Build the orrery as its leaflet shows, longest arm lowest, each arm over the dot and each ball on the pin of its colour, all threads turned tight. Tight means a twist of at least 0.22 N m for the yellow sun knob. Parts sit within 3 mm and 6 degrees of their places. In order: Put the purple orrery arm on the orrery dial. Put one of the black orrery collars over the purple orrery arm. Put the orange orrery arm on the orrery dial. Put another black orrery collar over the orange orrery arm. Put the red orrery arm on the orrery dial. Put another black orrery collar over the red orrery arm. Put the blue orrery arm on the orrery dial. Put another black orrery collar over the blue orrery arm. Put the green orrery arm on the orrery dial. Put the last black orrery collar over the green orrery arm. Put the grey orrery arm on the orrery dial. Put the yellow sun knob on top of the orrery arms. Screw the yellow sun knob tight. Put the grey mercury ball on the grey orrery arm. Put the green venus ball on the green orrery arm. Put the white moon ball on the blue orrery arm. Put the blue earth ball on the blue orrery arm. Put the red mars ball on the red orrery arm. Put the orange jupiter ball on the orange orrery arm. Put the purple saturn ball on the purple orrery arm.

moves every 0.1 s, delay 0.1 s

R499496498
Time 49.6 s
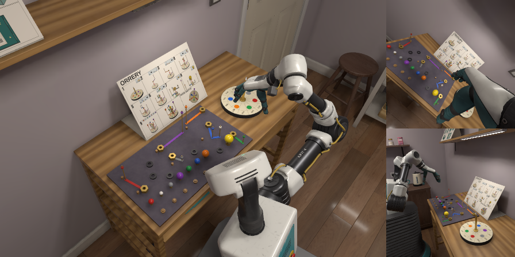C548 R555693451500600500416500555096t515488623i521606624m504606625r487607622l472604602e626706436

R500494498e498500502
R501490497e496498505
R500484497e495494508
R500478497501500501500e494488509
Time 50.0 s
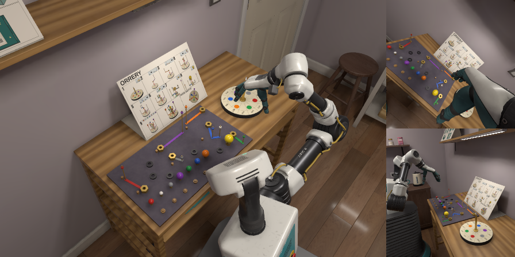C548 R555691450500600500416500555096t515488623i521606624m504606625r487607622l472604602e626706436

R500473497e505475496
R499469497e526449468
R500469497e525447466
R500471497e512462484
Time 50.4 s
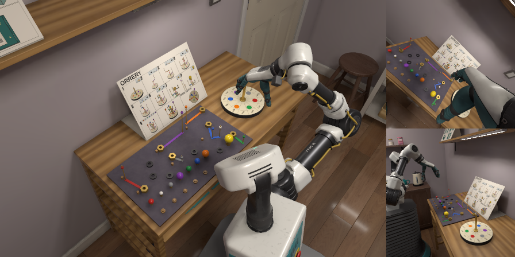C548 R556682450499600500416499555096t515488623i521606624m504606625r487607622l472604602e631694431

R498475499e503476500
R497478500e500482506
R497477499e502479502
R498477498e501479503
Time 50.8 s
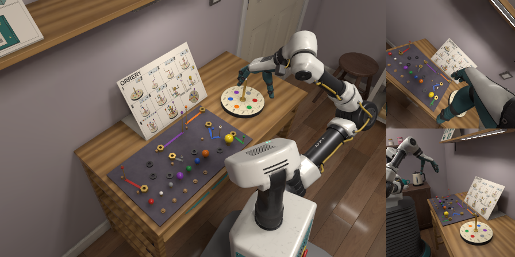C548 R556673450499600500416499555096t515488623i521606624m504606625r487607622l472604602e635679426

R499475498e503474498
R498477498e502477501
R498477499e501479502
R497477499e502477500
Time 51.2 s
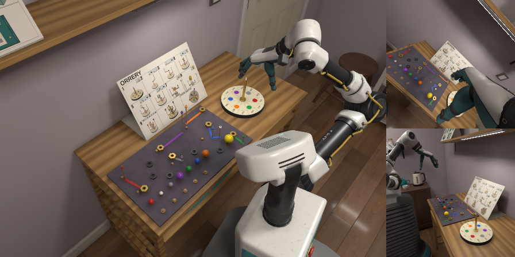C548 R556664450499600500416499555096t515488623i521606624m504606625r487607622l472604602e637668424

R497476500e503472496
R498477499e502476499
R498479499e500482504
R497479499500500500500e501481503
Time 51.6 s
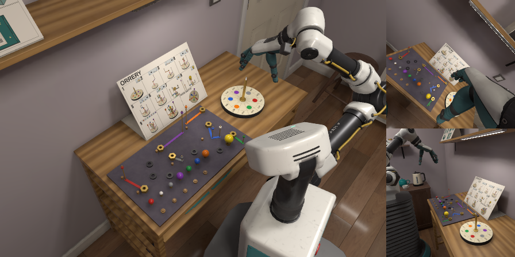C548 R556655450499600500416499555096t515488623i521606624m504606625r487607622l472604602e639657421

R497478500e501477500
R497477499e501476499
R497478499e501479502
R497478500e500479502
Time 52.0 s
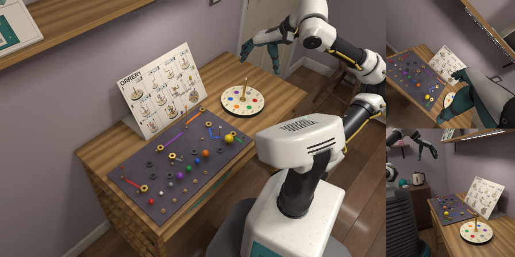C548 R556648450499600500416499555096t515488623i521606624m504606625r487607622l472604602e640646420

R497480500e499485508
R497485500500500499500e494502522
R497491500e493508521
Re495506512
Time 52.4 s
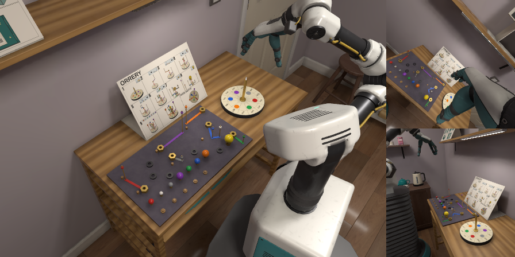C548 R555641450500600500416500555096t515488623i521606624m504606625r487607622l472604602e640640422

R497499499
R498498498500500500500
hold
hold
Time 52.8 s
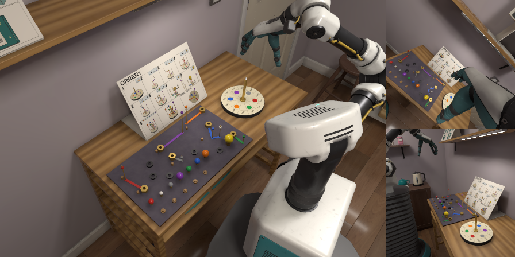C548 R555641450500600500416500555096t515488623i521606624m504606625r487607622l472604602e639641425

hold
Ri499500500m500493500r500499500
Ri497500500m500467494r500480501l501492504
Ri495500500m501444473r501448487l503463506
Ri495500500m502449457r502437457l507439486
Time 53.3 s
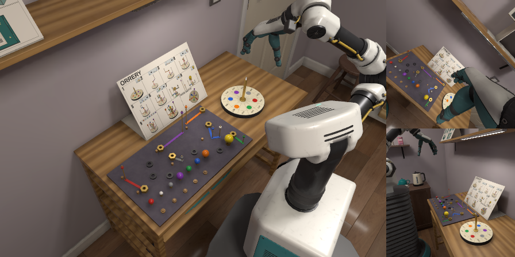C548 R555641450500600500416500555092t515488623i519606624m504585623r487595623l472600605e639641425

Rm501471460r502457447l506445457
Rr502485460l504473453
Rr501499486l501496471
Rm501500494r500500498l500501493
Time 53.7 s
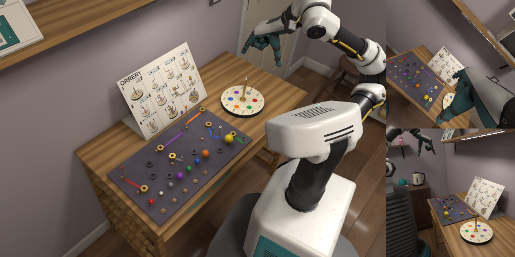C548 R555641450500600500416500555072t515488623i515605624m506544579r490540570l478538565e639641425

Rr500500497l501500497
R497497500500501500500r500500498
R496497501500502500500r500500498
R495498504500505501500r500500499
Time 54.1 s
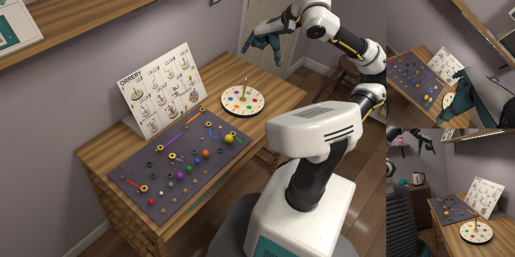C548 R555641451500600500417500556072t515488623i515605624m507544574r490540567l479539560e639641425

R493498507499507501500
R490499511499510502500
R489499514499513502500
R487501516500515503500
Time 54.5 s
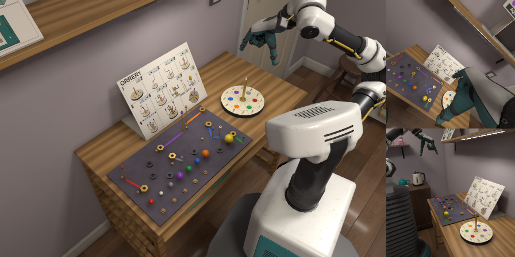C548 R553642454498600499424499565072t515488623i515605624m507544574r490540567l479539559e638638424

R485501519501517503500
R483501521501518504500
R482501523502519504500
R480502524503520505500
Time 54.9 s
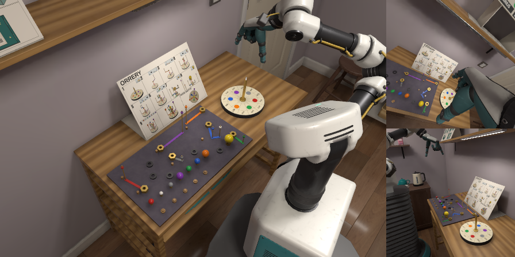C548 R547643463493600500442496581072t515488623i515605624m507544574r490540567l479539559e636632422

R478504524504519506500
R475505525505518507500
R472506524506516507500
R470508522507514507500
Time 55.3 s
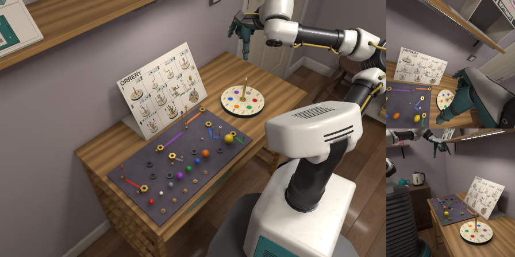C548 R538646473486599508465487593072t515488623i515605624m507544574r490540567l479539559e630623422

R466510519507512508500
R464513516506509508500
R461517512506507508500
R459522508505504508500
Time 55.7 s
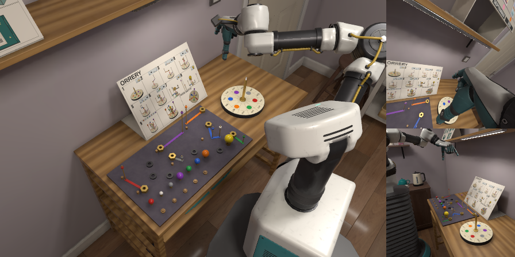C548 R525651482478596519482477596072t515488623i515605624m507544574r490540567l479539559e620613422

R457527502503501507500
R457531497501499507500
R458535492499498507500
R460539488497496506500
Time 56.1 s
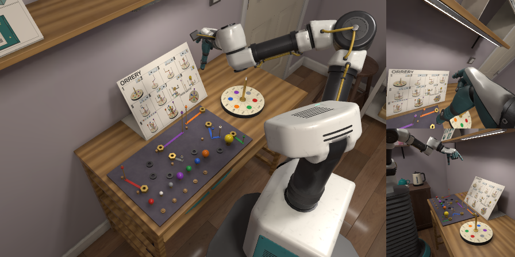C548 R507662483470593523486472595072t515488623i515605624m507544574r490540567l479539559e604607425

R464542484495495505500
R468544480494495504500
R472544477493495503500
R476544474492494502500
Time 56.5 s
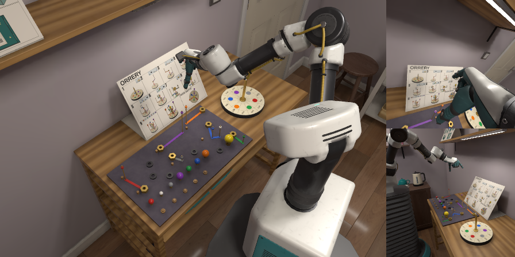C548 R493680476464592514482478596072t515488623i515605624m507544574r490540567l479539559e589606428

R481542474491495501500
R486539475491496500500
R489534476491496500500
R492529478492496500500
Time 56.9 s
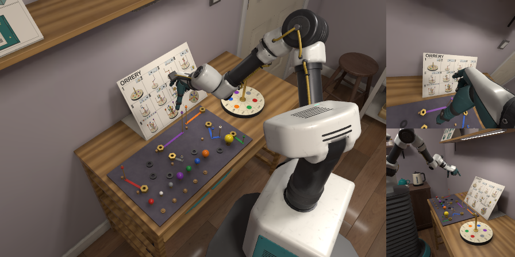C548 R485698466463593500476490596072t515488623i515605624m507544574r490540567l479539559e576608431

R495525481493497499500
R498519485495498499500
R499512489496499499500
R499506493
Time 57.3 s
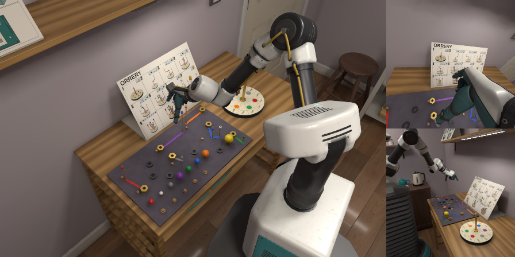C548 R483708459464593491472499596072t515488623i515605624m507544574r490540567l479539559e569611432

hold
R500498498
hold
hold
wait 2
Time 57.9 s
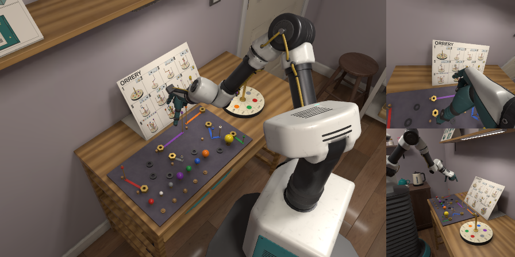C548 R483709458464593489472500596072t515488623i515605624m507544574r490540567l479539559e568611432

hold
R501496498
R501496497
hold
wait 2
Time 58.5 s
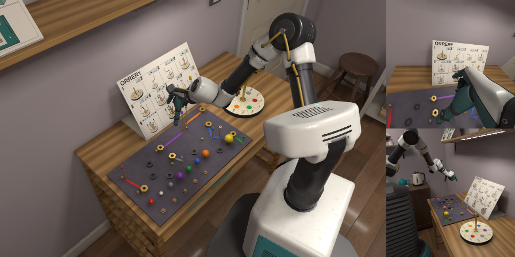C548 R483709457464593489472500596072t515488623i515605624m507544574r490540567l479539559e568611432

hold
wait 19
R499506500t500502501i500496501
R497515501t500512502i500483499
R495526503t500512501i500483497
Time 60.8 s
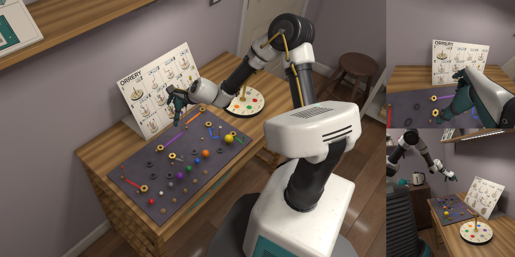C548 R483711457464593489472500596070t515489623i515603624m507544574r490540567l479539559e568611432

R495531504500499501500t500513500i500486492
R498522502t500508500i501487484
R500508500i501489487
Rt500501497i501490491
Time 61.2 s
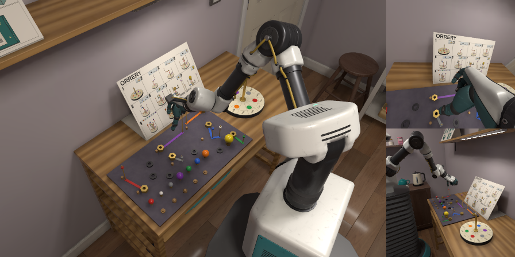C548 R481721459464592489471500596043t515504625i516579612m507544574r490540567l479539559e562618437

Rt500505493i500498498
Rt501511485i501497500
Rt500511484i500498500
Rt500509488
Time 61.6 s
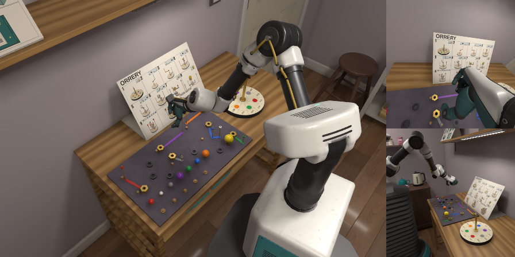C548 R482721459463592489471500596031t516513615i517574608m507544574r490540567l479539559e562618437

Rt500502499
R501498499t500505500i501493498m500500499r500501498l500501499
R502496501501501500500t501504499i500499500m499500500r500501500l500501500
R503495503501501501500t501506496i501495498m500500499r500500499
R504493505502500502500t502514494i502491496m500500497r500500497l500500498
